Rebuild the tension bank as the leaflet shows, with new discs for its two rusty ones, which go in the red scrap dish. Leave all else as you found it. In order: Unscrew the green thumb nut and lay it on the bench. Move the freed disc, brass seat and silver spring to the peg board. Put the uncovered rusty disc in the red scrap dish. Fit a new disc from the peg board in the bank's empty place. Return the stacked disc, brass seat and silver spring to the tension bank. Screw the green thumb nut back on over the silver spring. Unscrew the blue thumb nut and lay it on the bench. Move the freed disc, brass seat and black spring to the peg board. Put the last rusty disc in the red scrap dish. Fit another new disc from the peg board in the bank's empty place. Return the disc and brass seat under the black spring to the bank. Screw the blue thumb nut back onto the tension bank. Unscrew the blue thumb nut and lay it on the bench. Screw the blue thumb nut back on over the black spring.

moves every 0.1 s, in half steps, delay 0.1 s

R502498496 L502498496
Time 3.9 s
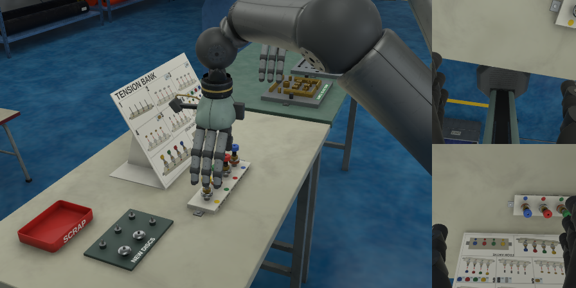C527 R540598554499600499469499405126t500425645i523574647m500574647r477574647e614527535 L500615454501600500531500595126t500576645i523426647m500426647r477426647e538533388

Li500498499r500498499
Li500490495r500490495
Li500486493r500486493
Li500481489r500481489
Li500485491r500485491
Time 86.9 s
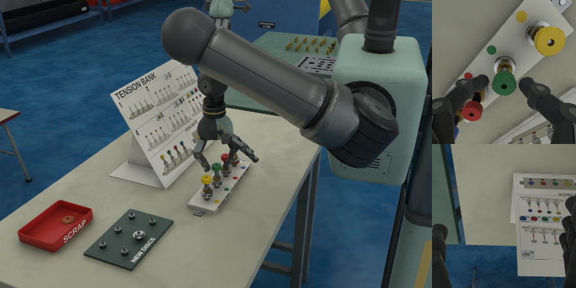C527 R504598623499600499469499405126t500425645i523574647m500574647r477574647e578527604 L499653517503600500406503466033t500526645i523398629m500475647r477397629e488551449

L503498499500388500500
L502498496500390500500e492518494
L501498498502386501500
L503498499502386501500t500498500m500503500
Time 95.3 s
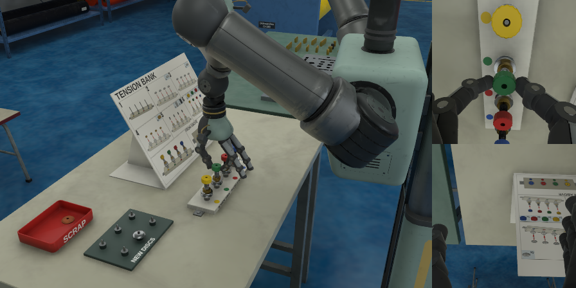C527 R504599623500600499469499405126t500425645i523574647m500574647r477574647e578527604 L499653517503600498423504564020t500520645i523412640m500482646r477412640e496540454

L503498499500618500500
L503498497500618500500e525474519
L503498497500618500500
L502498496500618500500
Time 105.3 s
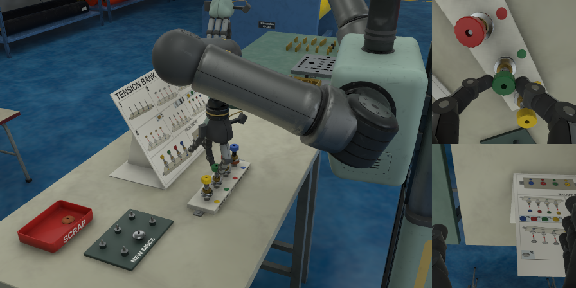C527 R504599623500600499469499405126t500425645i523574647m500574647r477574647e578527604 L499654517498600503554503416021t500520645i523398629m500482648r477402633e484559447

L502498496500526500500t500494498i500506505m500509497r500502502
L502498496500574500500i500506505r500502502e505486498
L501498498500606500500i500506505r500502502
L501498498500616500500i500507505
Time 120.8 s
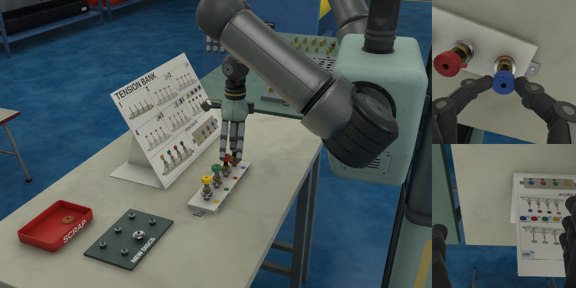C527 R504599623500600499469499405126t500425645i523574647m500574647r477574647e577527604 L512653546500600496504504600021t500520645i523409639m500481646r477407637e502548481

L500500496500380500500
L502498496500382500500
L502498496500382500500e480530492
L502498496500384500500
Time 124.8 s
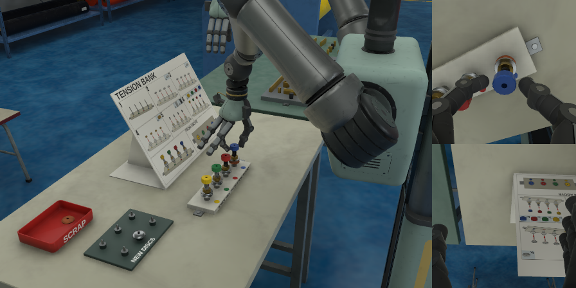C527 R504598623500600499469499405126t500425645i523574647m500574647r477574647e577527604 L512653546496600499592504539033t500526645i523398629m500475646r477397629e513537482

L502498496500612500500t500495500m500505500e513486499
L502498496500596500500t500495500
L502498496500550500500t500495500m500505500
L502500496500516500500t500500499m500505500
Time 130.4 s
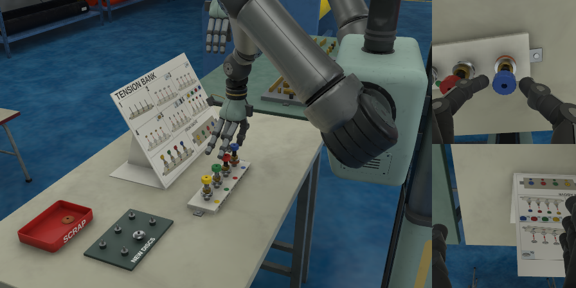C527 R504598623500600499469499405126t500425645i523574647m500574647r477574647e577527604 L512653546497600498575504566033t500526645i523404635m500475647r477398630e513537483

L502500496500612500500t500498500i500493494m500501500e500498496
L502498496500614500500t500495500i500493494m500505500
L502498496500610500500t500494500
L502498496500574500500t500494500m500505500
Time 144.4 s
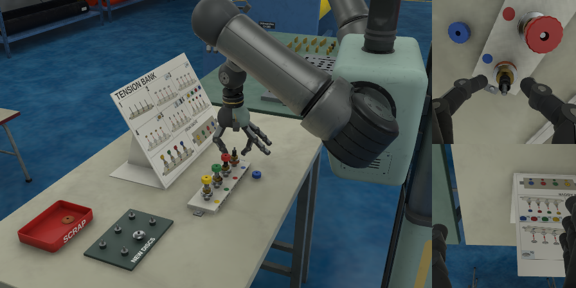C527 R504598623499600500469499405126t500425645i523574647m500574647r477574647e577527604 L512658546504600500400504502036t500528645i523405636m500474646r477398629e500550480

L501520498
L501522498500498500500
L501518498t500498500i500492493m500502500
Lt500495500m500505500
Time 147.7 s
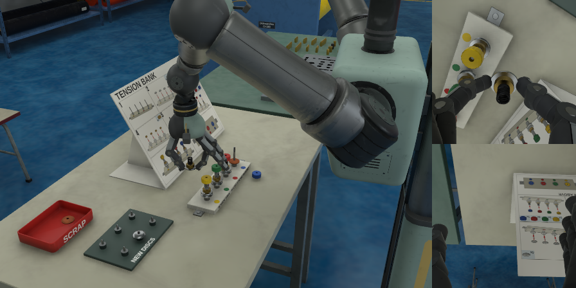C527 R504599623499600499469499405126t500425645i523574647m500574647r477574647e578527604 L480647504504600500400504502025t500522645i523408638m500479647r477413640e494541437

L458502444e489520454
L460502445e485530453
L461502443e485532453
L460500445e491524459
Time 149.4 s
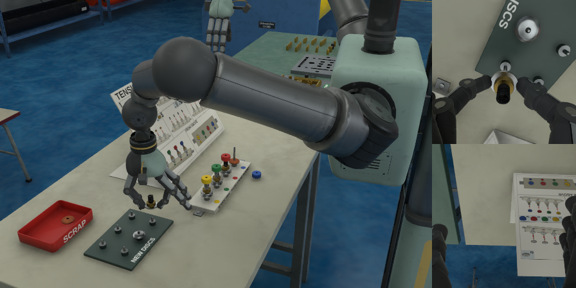C527 R504598623500600500469499405126t500425645i523574647m500574647r477574647e578527604 L459657478503600500400503501025t500522645i523408638m500479647r477413640e488554417

hold
hold
L502510501
L502524501e487526505
L502530501e484536502
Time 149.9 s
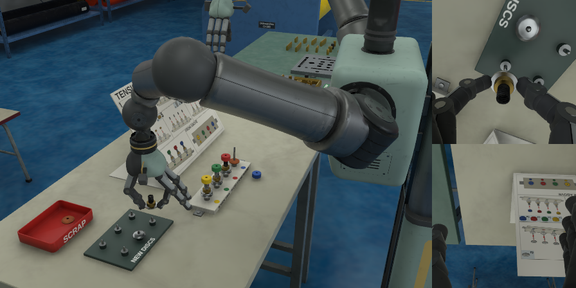C527 R504598623499600500469499405126t500425645i523574647m500574647r477574647e578527604 L460658478503600499400503501025t500522645i523408638m500479647r477413640e487557417

L501530498e487532501
L503524499
L503518499
L503518499
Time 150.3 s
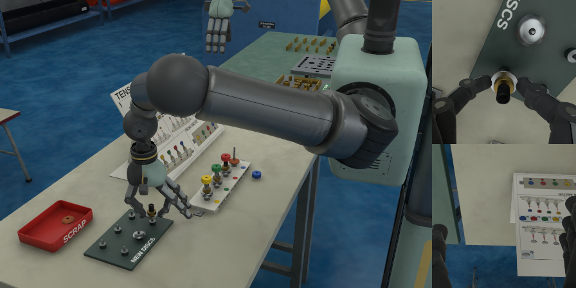C527 R504598623500600500469499405126t500425645i523574647m500574647r477574647e578527604 L459665478504600500400504501025t500522645i523408638m500479646r477413640e485562417

L503516499500498500500t500496499m500505499
L503510499t500499500m500502500
L503502499500502500500t500501500m500499500
hold
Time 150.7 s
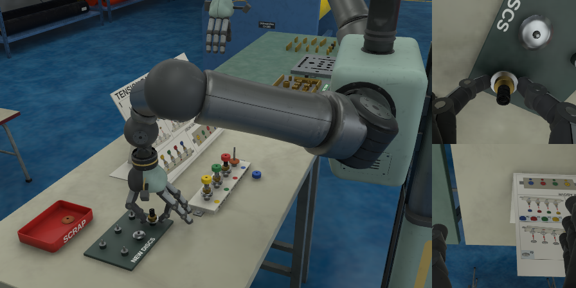C527 R504598623500600500469499405126t500425645i523574647m500574647r477574647e578527604 L459667478504600499400504500026t500523645i523408638m500479647r477413640e485563418

Lt500501500m500499500
Lt500501500m500499500
Lt500503500m500497500
Lt500505500m500496500
Lt500504500i500498499r500497498
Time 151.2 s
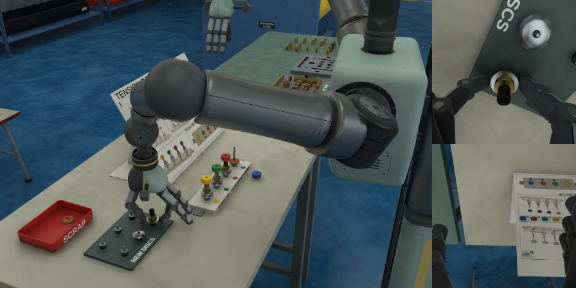C527 R504598623500600500469499405126t500425645i523574647m500574647r477574647e578527604 L460668478504600499400504501033t500527645i523408638m500476647r477413640e485563418

Lt500502500i500494495r500491494
L501482498i500493495r500488492
L501446498i500492494r500489492
L507420505i500492493r500493495
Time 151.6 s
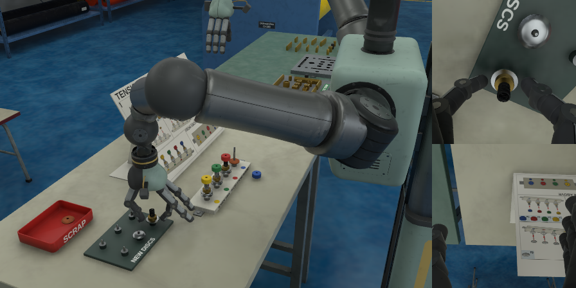C527 R503599623500600500469499405126t500425645i523574647m500574647r477574647e578527604 L459662478504600499400504501037t500528645i523403634m500474647r477402633e486561417

L516414518i500496496r500496497
L532430537i500497497r500498498e512460524
L552456567e502470548
L569480589r500499499e494484567
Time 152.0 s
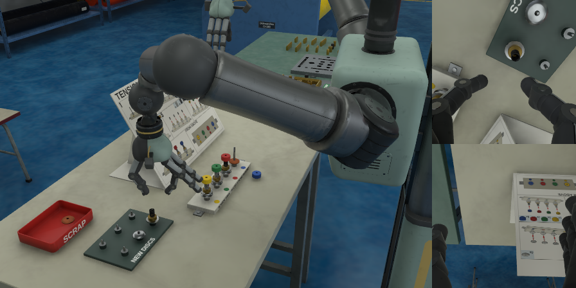C527 R504598623500600500469499405126t500425645i523574647m500574647r477574647e578527604 L466648487503600500400503501037t500528645i523398629m500474647r477400631e488552421

L579492602e492492581
L587494610r500497498e495496591
L589494609r500497497e499498597
L591494609r500498498e505498602
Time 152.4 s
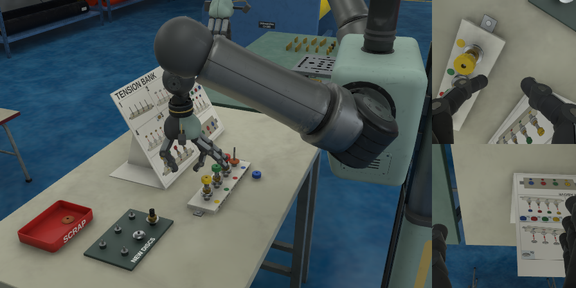C527 R504599623500600500469499405126t500425645i523574647m500574647r477574647e577527604 L482647507503600499400503501037t500528645i523398629m500474647r477399630e487551435

L589494609503502499500r500499499e513500605
L585494607e521502606
L582494605
L575498592
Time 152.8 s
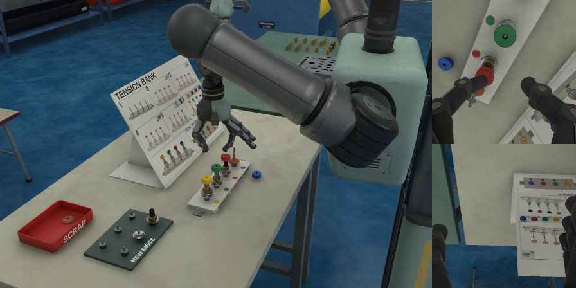C527 R504599623500600500469499405126t500425645i523574647m500574647r477574647e578527604 L503645534504600499400504502037t500528645i523398629m500474647r477397629e492550465

L559504568
L540520545
L519544521
L505558504
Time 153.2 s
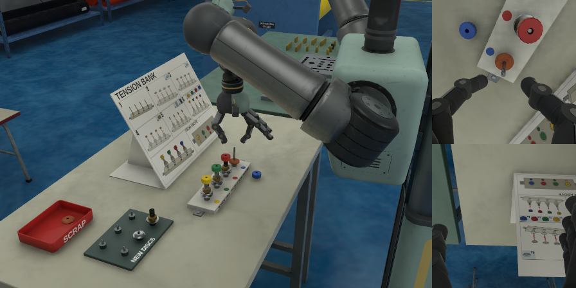C527 R504598623499600499469499405126t500425645i523574647m500574647r477574647e577527604 L512651546504600499400504502037t500528645i523398629m500474647r477397629e496555477

L501556498
L502542496
L502520496
hold
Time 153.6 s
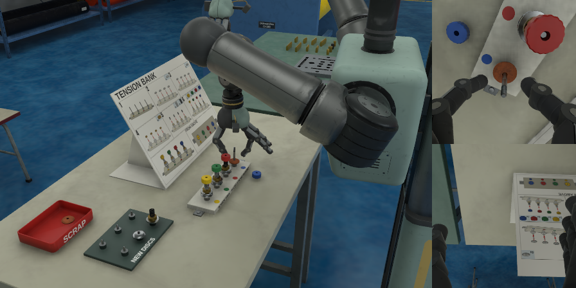C527 R504599623500600499469499405126t500425645i523574647m500574647r477574647e577527604 L512660546504600499400504502037t500528645i523398629m500474647r477397629e494560479

hold
hold
hold
L501510498
L503520499
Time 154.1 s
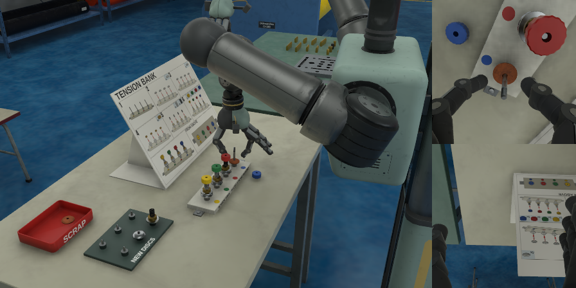C527 R504599623500600499469499405126t500425645i523574647m500574647r477574647e577527604 L512660546504600500400504502037t500528645i523398629m500474647r477397629e494561479

L503524499500498500500e501512509
L501520498500496500500t500497500m500502500
L500512496500498500500t500494500m500505500
L502502496500502500500t500494500m500505500
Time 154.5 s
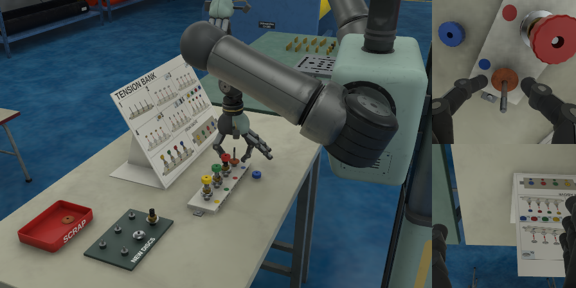C527 R504599623500600499469499405126t500425645i523574647m500574647r477574647e577527604 L512665546504600499400504500035t500527645i523398629m500475647r477397629e494563480

L501498498t500494500m500505500
L501498498502502501500t500494500m500506500
Lt500497499m500504499
Lt500495498i500504503m500508497r500505504
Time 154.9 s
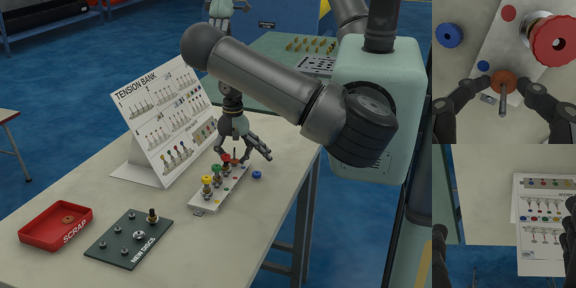C527 R504599623499600499469499405126t500425645i523574647m500574647r477574647e577527604 L512665546504600500400504502026t500522646i523398629m500478647r477397629e494563480

L503496499i500505505r500506505
L503482499t500493498i500506505m500509497r500506505
L501464498i500506505r500506505
L502450496i500506505r500506505
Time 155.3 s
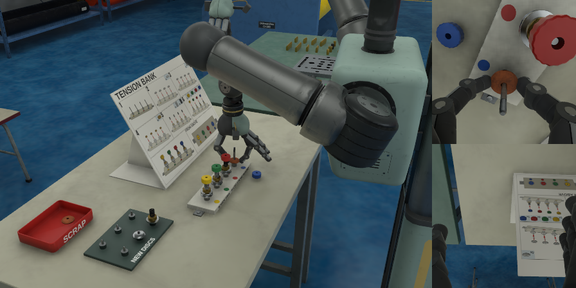C527 R504599623500600499469499405126t500425645i523574647m500574647r477574647e577527604 L512664546504600500400504502025t500522645i523402633m500479647r477403633e494562480

L502444496i500507505r500506504
L501442498t500494498i500504503r500502502
L499444497i500501500
L489452489498502499500i500501500r500501501
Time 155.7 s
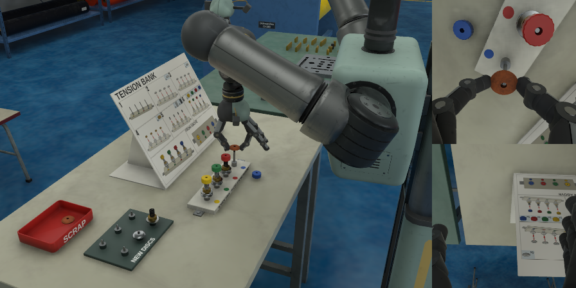C527 R504598623499600499469499405126t500425645i523574647m500574647r477574647e577527604 L512651546504600500400504502025t500522645i523409639m500479647r477408638e496554476

L476464479498506499500i500501501r500501500
L460482466497512501500i500504502r500499499
L450496458496514500500e494488474
L445502455496514500500i500501500r500502501e494488474
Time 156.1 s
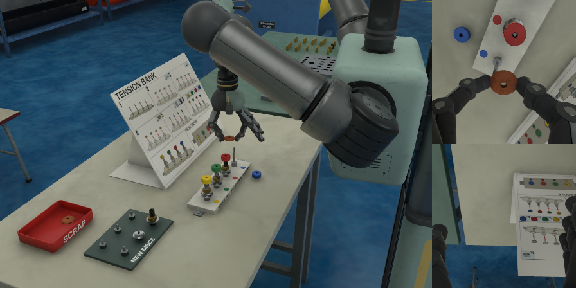C527 R504599623499600499469499405126t500425645i523574647m500574647r477574647e577527604 L506645542503600499400504507025t500522645i523410639m500479647r477409639e495551472

L444502457496516500500i500501500
L445502455496516500500
L445502455497514501500r500503502
L443502455497514503500
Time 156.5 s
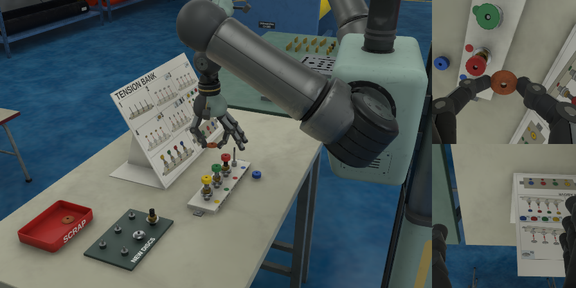C527 R504599623499600499469499405126t500425645i523574647m500574647r477574647e578527604 L492646532503600495402504520025t500522645i523414641m500479647r477411639e493549464

L446502458497516503500
L446502458496516500500
L444502457496516500500
L444502457497514503500
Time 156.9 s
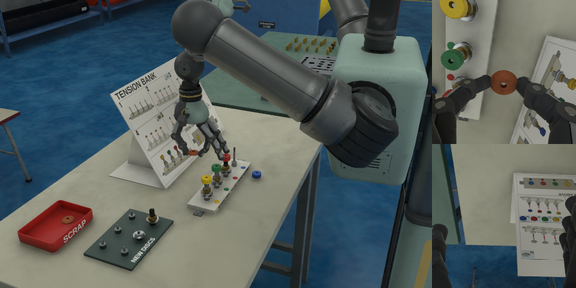C527 R504599623499600499469499405126t500425645i523574647m500574647r477574647e578527604 L480647523502600492405505531025t500522645i523414641m500479647r477413641e492548459

L444502457497514503500
L447502456497516503500
L446502458497516503500e502494490
L443502459497516503500
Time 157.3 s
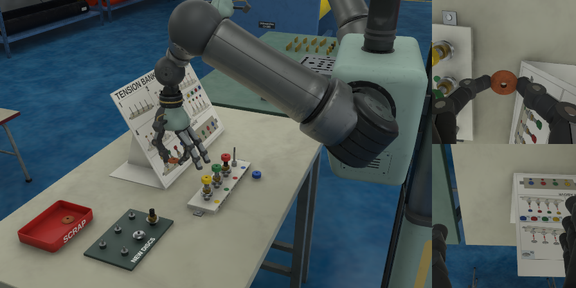C527 R504599623499600499469499405126t500425645i523574647m500574647r477574647e578527604 L467648514499599489409504542025t500522645i523414641m500479647r477413641e492547455

L444502457497516503500
L444502457497514503500
L446502458497514503500
L445502460497516503500e489516491
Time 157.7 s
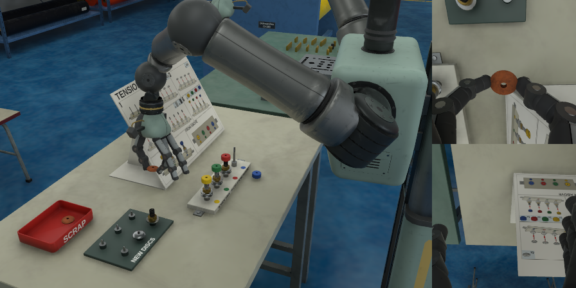C527 R504599623499600499469499405126t500425645i523574647m500574647r477574647e578527604 L454648505496599487415504552025t500522645i523414641m500479647r477413641e491547453

L443502459497516503500e487522490
L444504457497516503500
L444504457497516503500e490518494
L445502460497514503500e486524492
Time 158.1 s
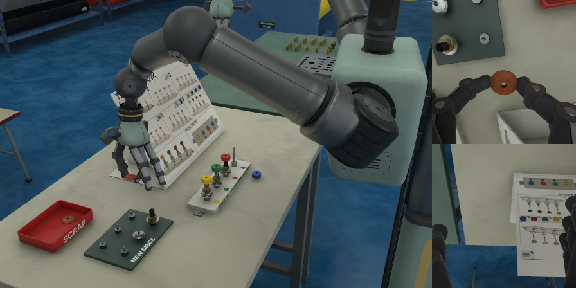C527 R504599623500600499469499405126t500425645i523574647m500574647r477574647e578528604 L443649497493599485421504561025t500522645i523414641m500479647r477413641e489550451

L445504460497514503500
L443504459498516504500
L445502460498516504500e487526495
L443502459497516503500e486530496
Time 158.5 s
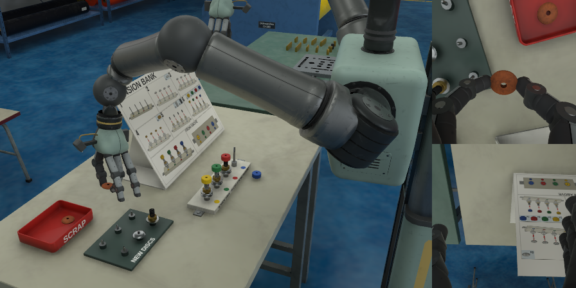C527 R504599623499600499469499405126t500425645i523574647m500574647r477574647e578527604 L428650487489598484430504571025t500522645i523414641m500479647r477413641e486555448

L445504460497516503500e487530501
L444504462498514504500e487532499
L443504461498516504500e488534502
L443504459498516504500e490534504
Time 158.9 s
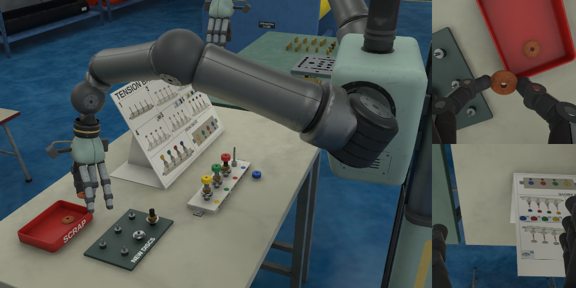C527 R504599623499600499469499405126t500425645i523574647m500574647r477574647e578527604 L417651480486598484437504578025t500522645i523414641m500479647r477413641e484560447

L445502460498516506500e487538505
L445504460498516506500e487540510
L448508463498516506500e489540517
L465520475498510504500e490542518
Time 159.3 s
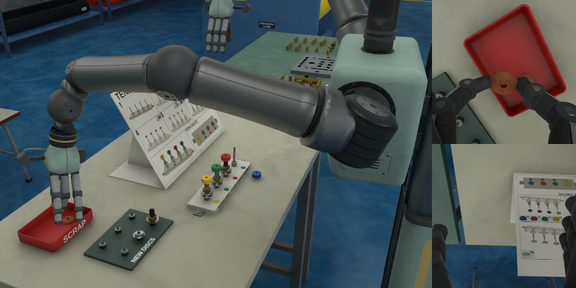C527 R504598623499600500469499405126t500425645i523574647m500574647r477574647e578527604 L403653471481597485449504586025t500522645i523414641m500479647r477413641e481569448

L482526486499504502500e492542514
L494518493e495528511
hold
hold
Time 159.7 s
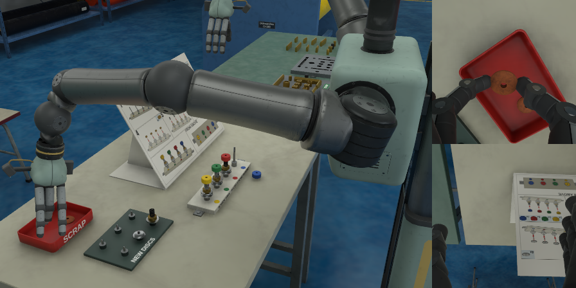C527 R504599623500600500469499405126t500425645i523574647m500574647r477574647e578527605 L398658468480597485452504588025t500522645i523414641m500479647r477413641e480573449

hold
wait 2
L503498497
hold
L506498496
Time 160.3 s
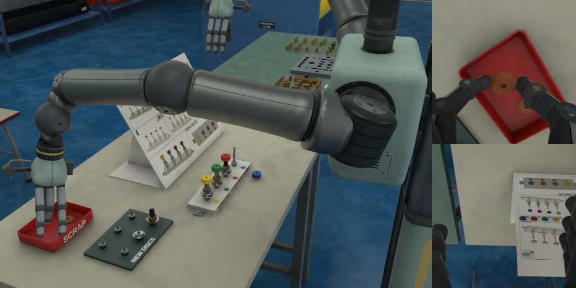C527 R504598623500600500469499405126t500425645i523574647m500574647r477574647e578527604 L398657468480597485452504588025t500522645i523414641m500479647r477413641e480573449

hold
hold
hold
L503522499
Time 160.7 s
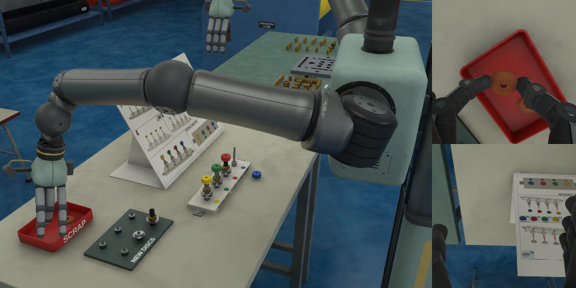C527 R504598623500600500469499405126t500425645i523574647m500574647r477574647e578527604 L398657468480597485452504587025t500522645i523414641m500479647r477413641e480573448

L501544498
L501550498e495544513
L503542497500498500500t500495499m500506499e495544511
L503524497t500498500m500502500
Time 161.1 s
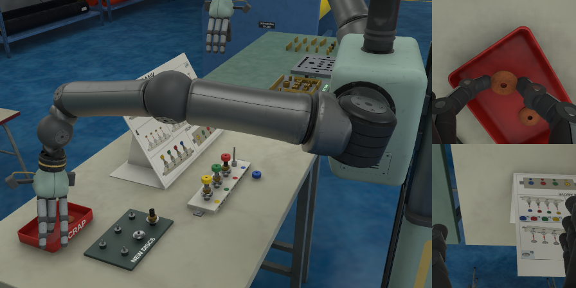C527 R504599623500600499469499405126t500425645i523574647m500574647r477574647e578527604 L398667468480597484451504587025t500522645i523414641m500479647r477413641e479580449

L503506497502502501500t500501500m500500499
Lm500500499
Lt500501500m500500499
Lt500501500m500499500
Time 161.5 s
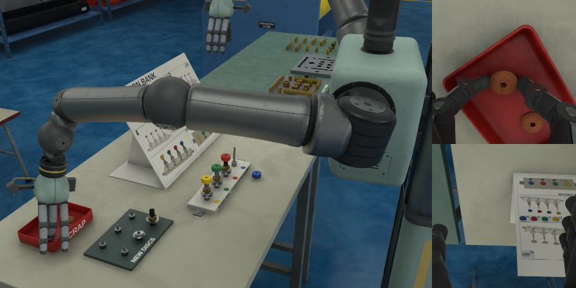C527 R504598623499600500469499405126t500425645i523574647m500574647r477574647e578527604 L398668468480597485452503588028t500523646i523414641m500478647r477413641e479581448

Lt500503499m500497500
Lt500506499i500495497m500495500r500495497
Lt500504500i500490494m500497500r500490493
L505492498i500490493r500489492
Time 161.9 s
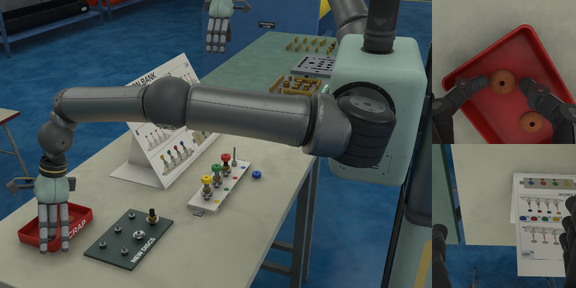C527 R504599623500600499469499405126t500425645i523574647m500574647r477574647e578527604 L398668468480597485452503588036t500527645i523409638m500474647r477409638e479581448

L503466497t500501500i500491494r500490492
L506446496i500493494
L519446497i500495496r500496496
L534462497501494498500i500497497
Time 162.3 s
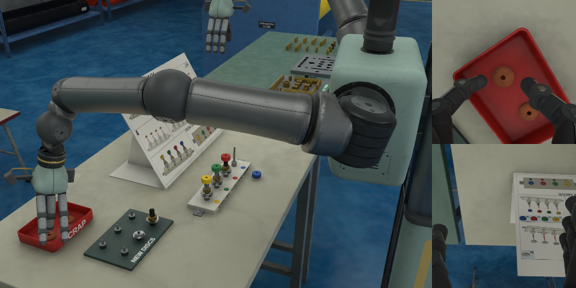C527 R504599623500600500469499405126t500425645i523574647m500574647r477574647e578527604 L399661468479597485452503588037t500528645i523400631m500474647r477400631e479577448

L555480493502472494500r500498499
L575492492506450490500
L597498491511438489500e505474452
L618500488513432490500i500499500e513454432
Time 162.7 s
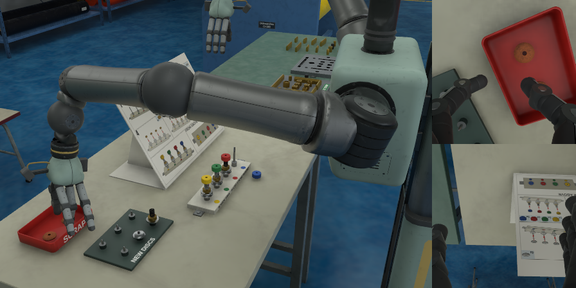C527 R503599623500600499469499405126t500425645i523574647m500574647r477574647e578527604 L415657467490598485427503568037t500528645i523398629m500474647r477397629e480569436

L629498486514430488500e519460419
L627498486515430491500e521474413
L618500488516436494500e522490410
L603500491514444493500e522506416
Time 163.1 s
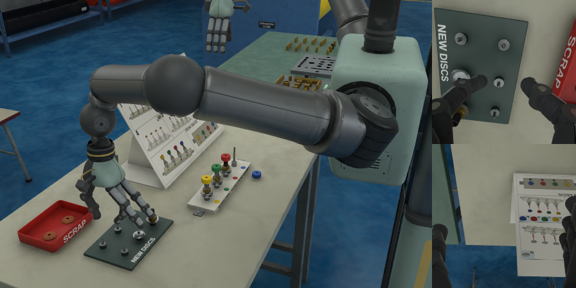C527 R504598623499600499469499405126t500425645i523574647m500574647r477574647e578527604 L439657465500600492405502530037t500528645i523397629m500474647r477397629e484562421

L579500492511456494500e518510436
L550498495508472497500e512508462
L527498498e503510482
L508500501501496498500e498506499
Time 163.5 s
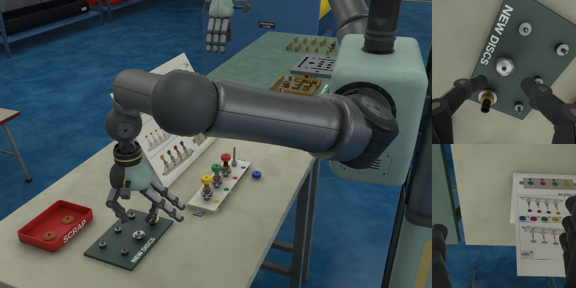C527 R504598623500600500469499405126t500425645i523574647m500574647r477574647e577527604 L454657464503600500400503502037t500528645i523397629m500474647r477397629e489564405

hold
L500498500500500500500
L501500498
L501514498
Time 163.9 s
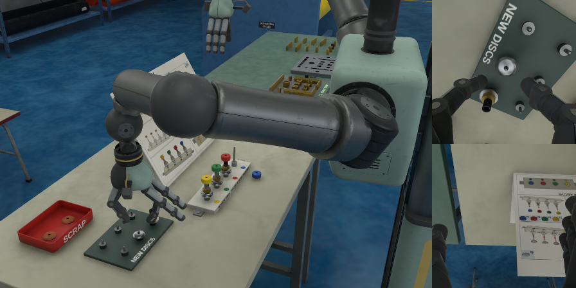C527 R504598623500600500469499405126t500425645i523574647m500574647r477574647e577527604 L454657464504600499400504501037t500528645i523397629m500474647r477397629e489564405

L500526500
L500534500
L500538500
L502534501500498500500
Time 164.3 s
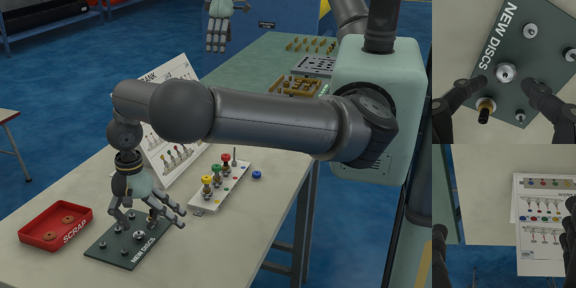C527 R504598623500600500469499405126t500425645i523574647m500574647r477574647e578527604 L453664464504600499400504501037t500528645i523397629m500474647r477397629e487568406

L503526499t500498500m500502500
L503512499t500495500m500505500
L503504499502502501500t500495500m500505500
Lt500495500m500505500
